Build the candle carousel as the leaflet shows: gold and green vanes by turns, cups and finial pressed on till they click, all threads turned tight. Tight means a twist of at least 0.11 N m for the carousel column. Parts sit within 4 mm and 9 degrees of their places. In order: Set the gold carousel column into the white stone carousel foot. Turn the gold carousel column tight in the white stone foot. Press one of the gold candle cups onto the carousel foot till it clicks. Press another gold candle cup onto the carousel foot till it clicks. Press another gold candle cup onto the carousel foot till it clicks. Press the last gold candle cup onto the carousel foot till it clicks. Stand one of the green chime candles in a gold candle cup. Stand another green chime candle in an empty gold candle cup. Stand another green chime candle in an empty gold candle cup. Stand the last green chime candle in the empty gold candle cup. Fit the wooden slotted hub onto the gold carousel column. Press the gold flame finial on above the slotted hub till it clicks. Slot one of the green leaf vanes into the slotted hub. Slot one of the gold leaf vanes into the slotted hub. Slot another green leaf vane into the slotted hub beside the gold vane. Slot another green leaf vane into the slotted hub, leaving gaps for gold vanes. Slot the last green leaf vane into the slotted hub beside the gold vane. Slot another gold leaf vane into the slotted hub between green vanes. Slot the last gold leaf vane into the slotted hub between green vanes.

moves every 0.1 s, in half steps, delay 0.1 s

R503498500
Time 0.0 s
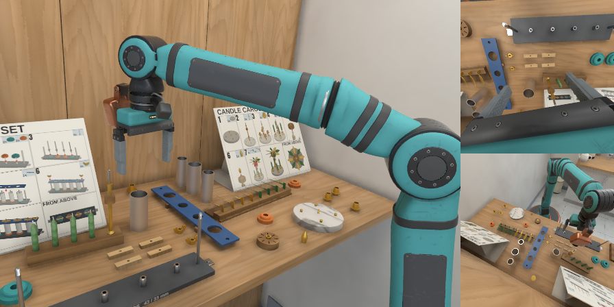C519 R458573433500600500437500423110

E505510
E517535
E532564
E541582
E539578
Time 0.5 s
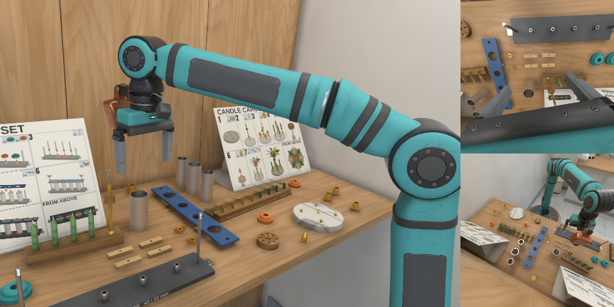C519 R458573433500600500437500423110

E527553
hold
hold
hold
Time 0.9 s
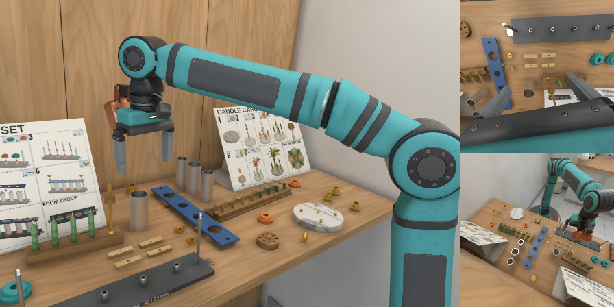C519 R458573433500600500437500423110

hold
hold
hold
R491498505500490500491
R476502512500478500467
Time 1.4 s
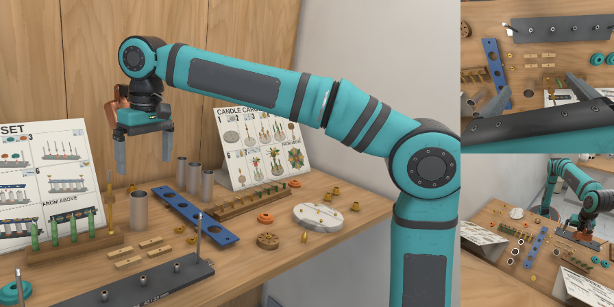C519 R458573433500600500437500423108

R446508523500458500500
R425512533500442500473
R410516537500430500500
R409514538501428502488
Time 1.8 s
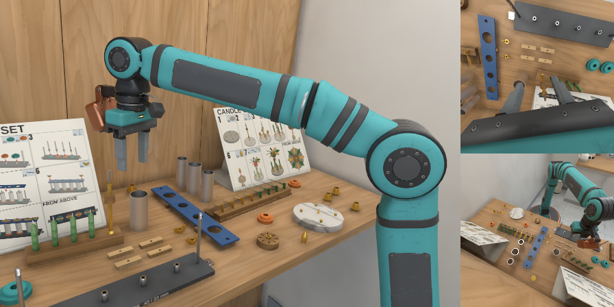C519 R448575437501600500459500409052

R426510531499440503500
R450506523499458502500
R476502512500478500500
R490498505500490500500
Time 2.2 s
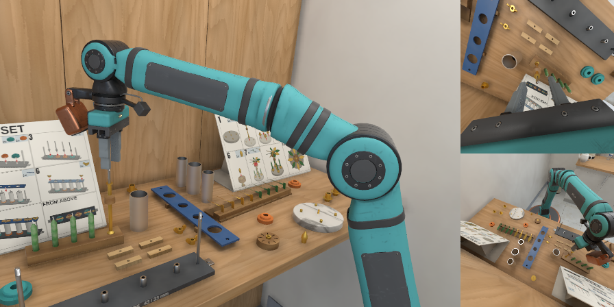C519 R435577443500600500492500400044

R500498500
hold
hold
hold
hold
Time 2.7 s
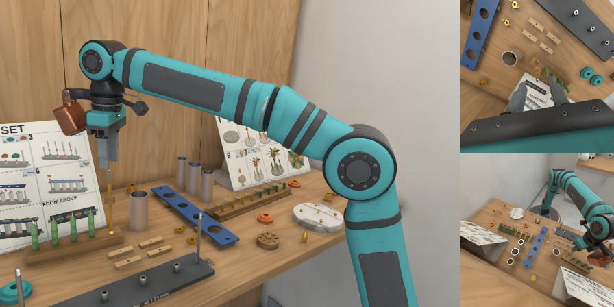C519 R435577443500600500494500400044

hold
hold
hold
hold
R506494500
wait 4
R502514502
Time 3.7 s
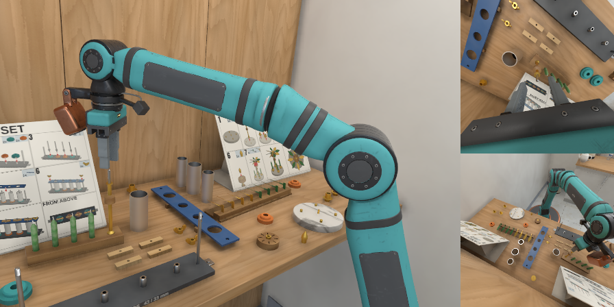C519 R435577443500600500494500400044

R500534502
R500556502
R502570500
R504578500
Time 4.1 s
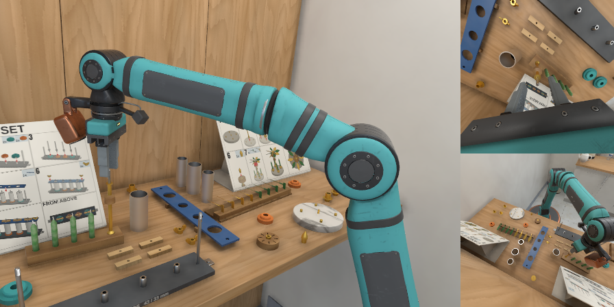C519 R435584443500600500494500400044

R504578500
R504568500
R504554500
R504532500
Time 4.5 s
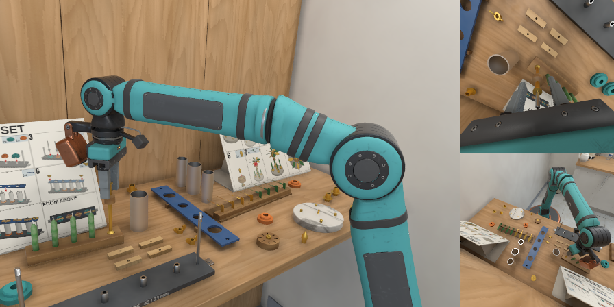C519 R435597443500600500494500400044

R502514500
hold
hold
R502496502500500502460
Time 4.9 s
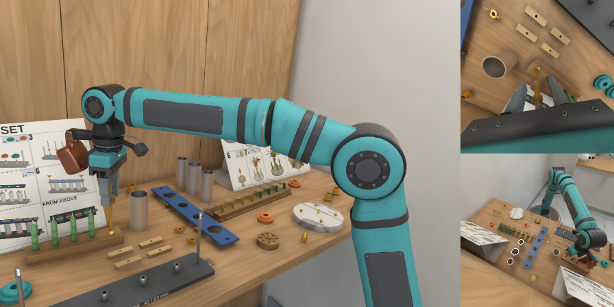C519 R435600443500600500494500400044

R504496502500500502460
R504496500500500500465
hold
hold
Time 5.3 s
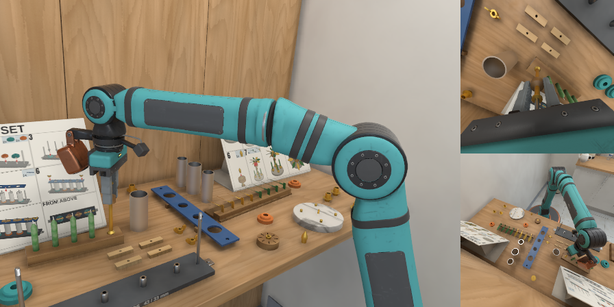C519 R435600443500600500494500400025

hold
hold
R502478502
R504454502
R506416502
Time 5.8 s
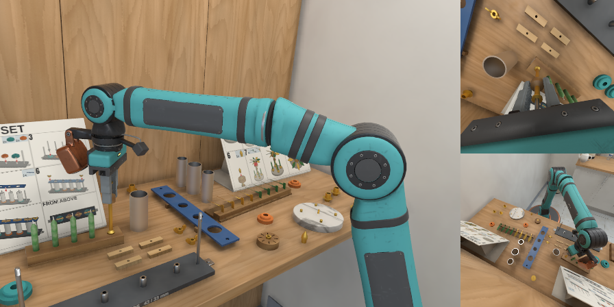C519 R435599443500600500494500400025

R512388503500498502500
R533378510500490502500
R559390519500482500500
R591424530500472500500
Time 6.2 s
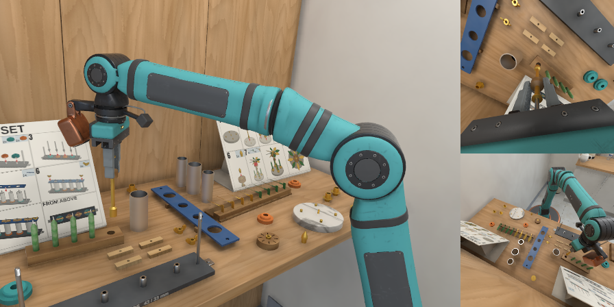C519 R437581444499600500497500400025

R612458539500464500500
R627484544500460500500
R631500544502460500500
R631506543502460500500
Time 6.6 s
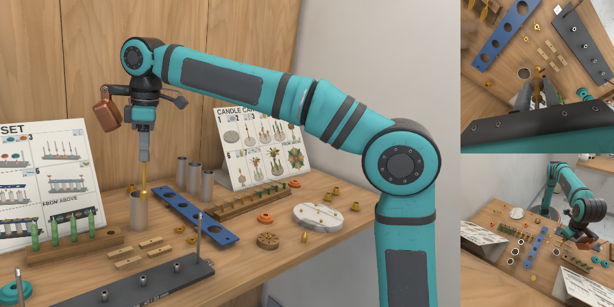C519 R456574450499600500519500402025

R630508543500460498500
R629506543501458498500
R629508543501458498500
R630508542500458500500
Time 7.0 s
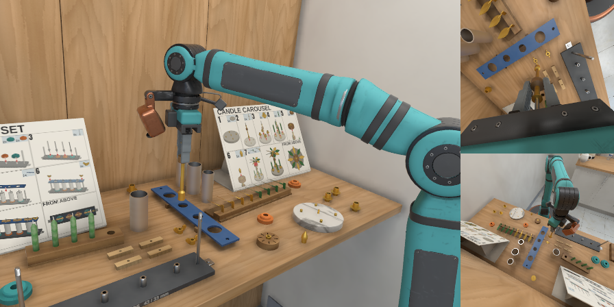C519 R479576458500600500542500409025

R630508544500460500500
R628508543500460500500
R628508543501460498500
R628506543501460498500
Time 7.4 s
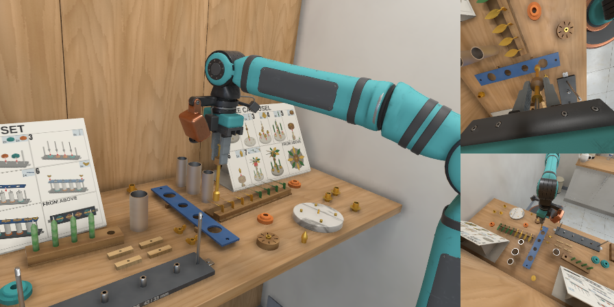C519 R501578466499600499563500423025

R629506544501460498500
R629506543501458499500
R629508542501458499500
R627508542502458499500
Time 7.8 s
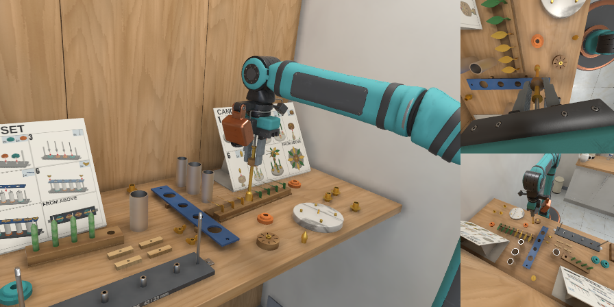C519 R523580473499600500581500441025

R629508543502460499500
R628508543502460499500
R630508543502460499500
R629508544499460498500
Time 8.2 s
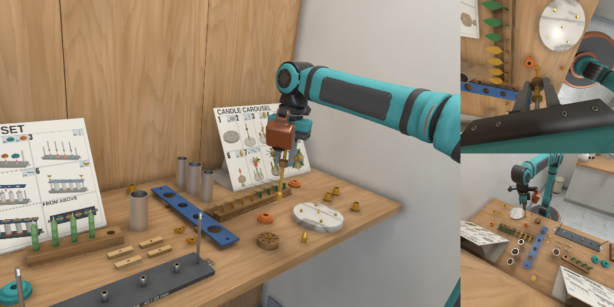C519 R545582481499600500593501463025

R629508544501460497500
R626512544501460498500
R620518540501462498500
R588528530502472498500
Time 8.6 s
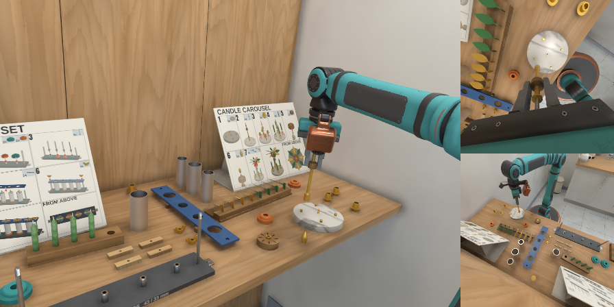C519 R568584488499600500599501487025

R552536517500484498500
R520530507
hold
hold
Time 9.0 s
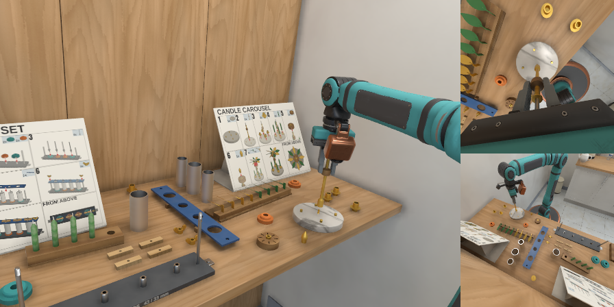C519 R577590492500600500600500497025

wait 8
R500498496
hold
R500498496
hold
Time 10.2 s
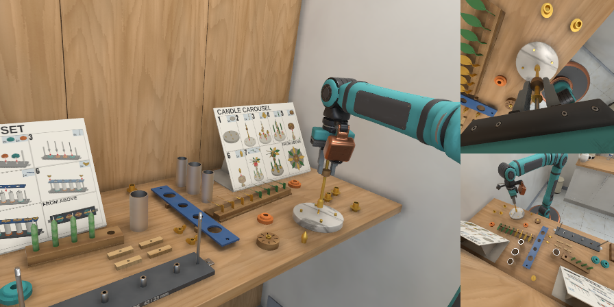C519 R576590491500600500600500496025

hold
R500500498
R500504498
R500508498502500502500
R502510498
R502510496
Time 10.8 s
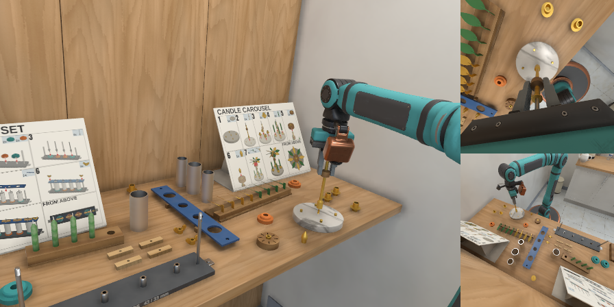C519 R576591491500600500600500496025

R502510498500500500500
R500510498
R500512498
R500512498
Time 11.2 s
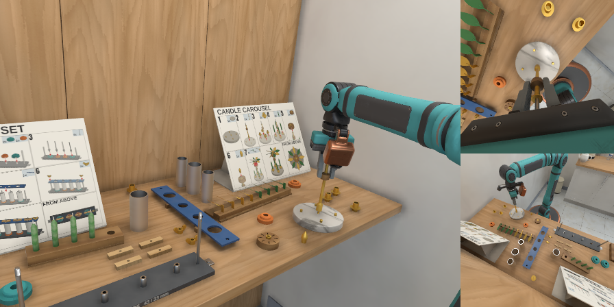C519 R576593491499600500600501496025

R500510498
R500508498
R500496496
hold
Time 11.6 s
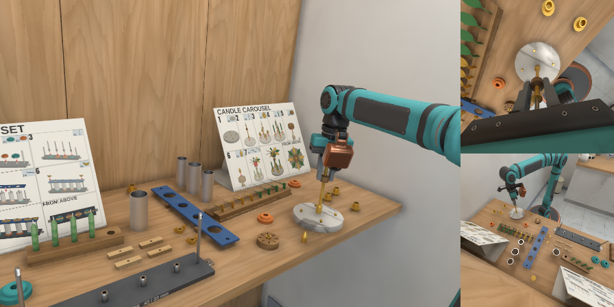C519 R576595492499600500600501496025

hold
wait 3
R500496496500544500500
R500496496500588500500
R500496496498624500500
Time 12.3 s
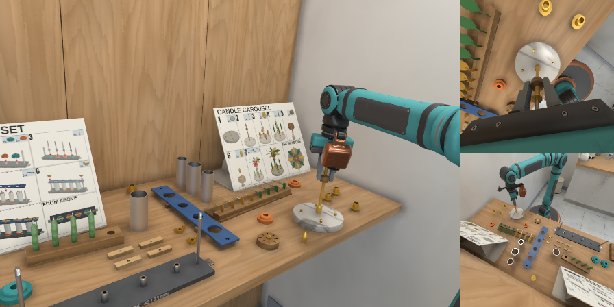C519 R576595492499600500599501484025

R501496496498632500500
R500496496498634501500
R499496496498628501500
R500496497499604501500
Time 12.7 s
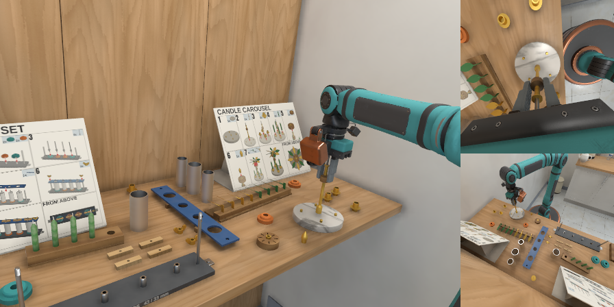C519 R576595492500600501559501419025

R500496496499574502500
R500496496499554502500
R499496496499546502500
R501496496498546502500
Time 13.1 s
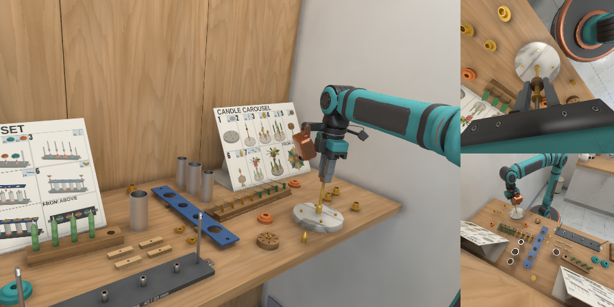C519 R576595492500600501517501401025

R501496496498550502500
R500496496498574502500
R500496496498602502500
R500496496498624500500
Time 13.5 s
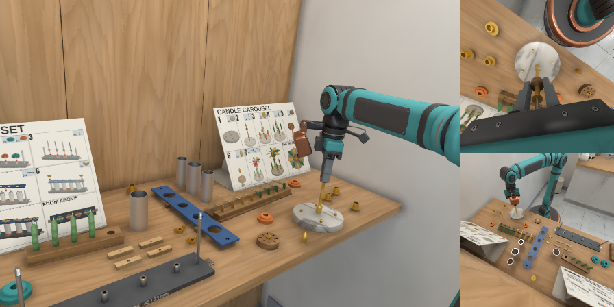C519 R576595492500600501481500402025

R499496496498630501500
R500496496498632501500
R499496496498632501500
R501496496499634502500
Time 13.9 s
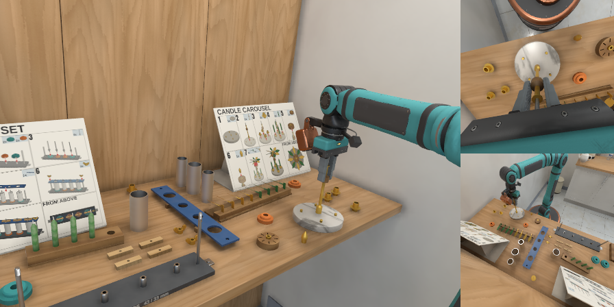C519 R576595492500600501418500443025

R500496496499634502500
R499496496499634502500
R500496496498628502500
R500496496498604502500
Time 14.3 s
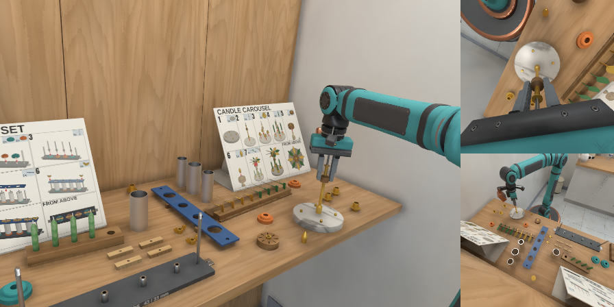C519 R576595491500600501402500519025

R499496498499574502500
R501496497499554503500
R501496497499546503500
R500496497500544503500
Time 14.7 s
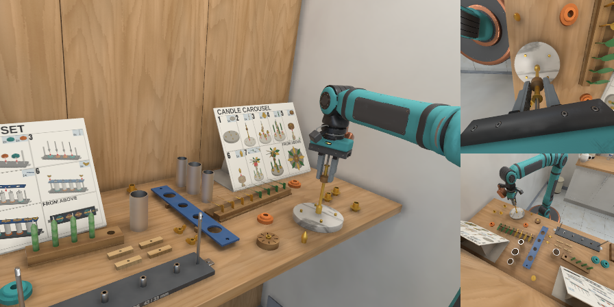C519 R576595491500600500421500561025

R500496497501548502500
R500496497500574500500
R500496497500602500500
R500496497499622502500
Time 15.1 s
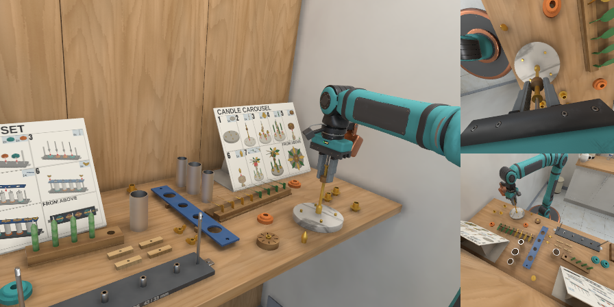C519 R576595491500600500447500585025

R499494497499630502500
R501494498499632502500
R500494498500632502500
R500494498500632502500
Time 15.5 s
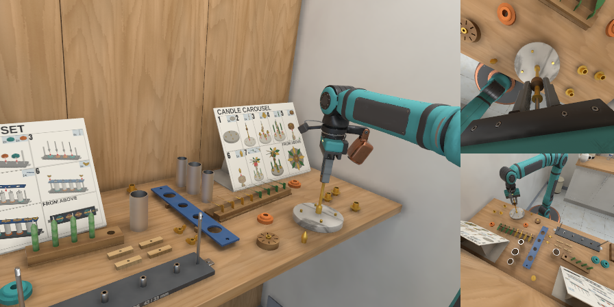C519 R576595491500600500522500598025

R501494497498624501500
R501494497498588501500
hold
hold
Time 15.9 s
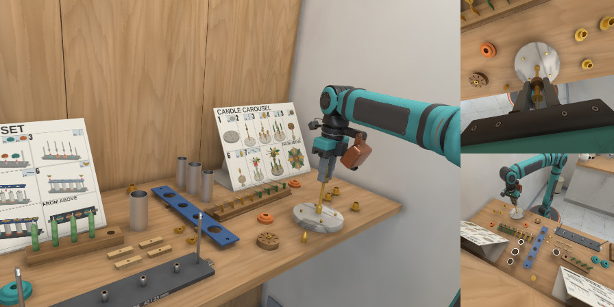C519 R576595491500600500577500563025

hold
hold
R501498498500500500500
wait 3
R501498498500500500510
R501498498500500500508
hold
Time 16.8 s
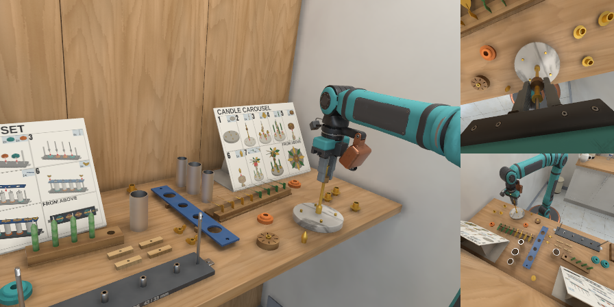C519 R576595491500600500579500562034

hold
R500498497500496500500
R500498497500486500500
R501498496500462500500
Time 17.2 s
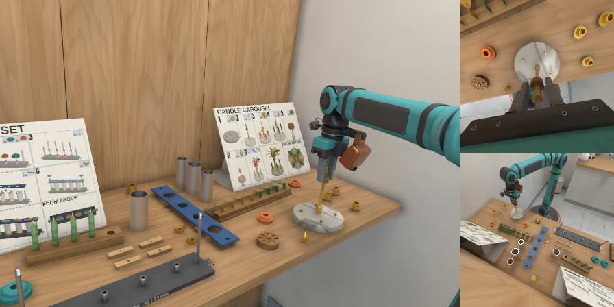C519 R576595491500600500578500563033

R501498496500426500500
R501496496500396500500
R500496497500378500500
R502498499500372500500
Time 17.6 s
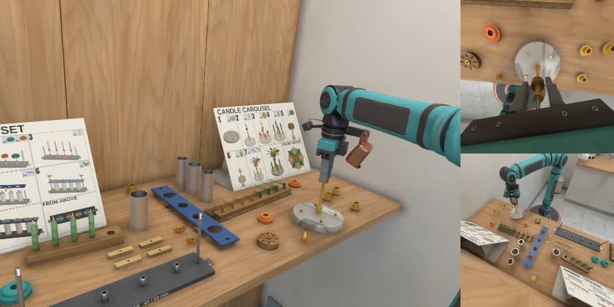C519 R576595491500600500543500590033

R502498499502370499500
R502498498502370500500
R500498498502370500500
R500498498500370500500
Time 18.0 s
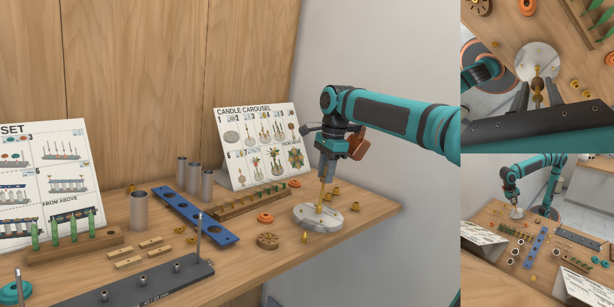C519 R576595491500600500466500594033

R501498498500370500500
R501498498500372500500
R500498497500372500500
R501498497500372500500
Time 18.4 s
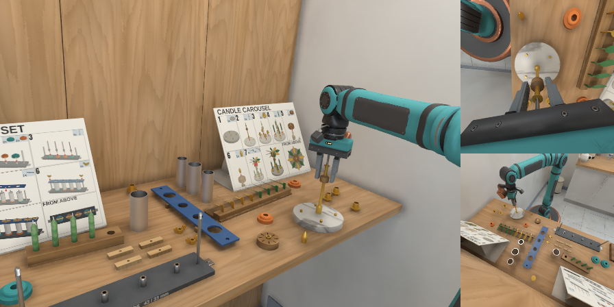C519 R576595491500600500410500543033

R501498497500370500500
R502498498500370502500
R502498498502370502500
R502498499502370500500
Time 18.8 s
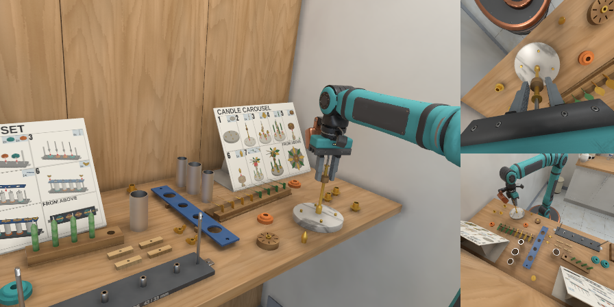C519 R576595491500600500406500467033

R501498498500370500500
R501498498500370500500
R500498500500372500500
R502498499500372500500
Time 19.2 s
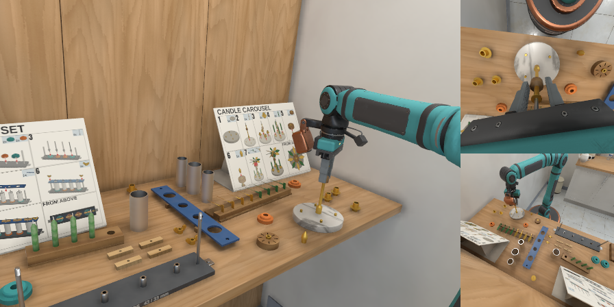C519 R576595491500600500457500410033

R501498497500372500500
R502498498500370500500
R500498498500370500500
R500498498500370500500
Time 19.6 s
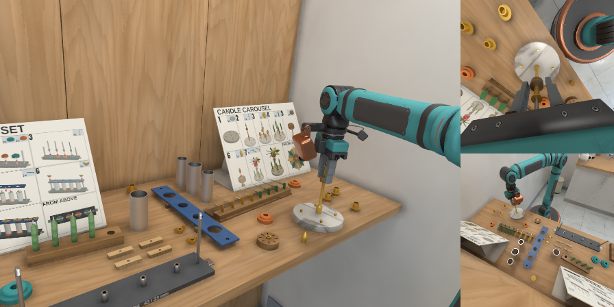C519 R576595491500600500533500405033

R501498498500370500500
R501498498500372500500
R501498499500372500500
R501498497500388500500
